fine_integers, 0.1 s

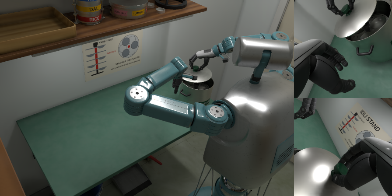R 495 -119 263, 19 16 -97, 74 62 24, 25, tips 16 29 124, 19 69 125, 3 68 125. L 432 91 241, 0 0 -100, -73 68 0, 34, tips 15 -22 124, 21 -71 126, 4 -71 125. Base. Camera -325 921 1042, 60 -51 -62, -61 -79 6
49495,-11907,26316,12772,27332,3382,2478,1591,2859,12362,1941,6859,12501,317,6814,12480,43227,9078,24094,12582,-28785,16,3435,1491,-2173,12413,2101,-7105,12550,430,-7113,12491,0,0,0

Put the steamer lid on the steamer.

46265,-11564,26071,12870,27275,3375,1033,1791,6259,10862,1974,4253,11511,503,5427,11959,43230,9084,24094,12589,-28791,8,3451,1463,-2119,12489,2096,-7092,12567,351,-7125,12571,-1,12,0
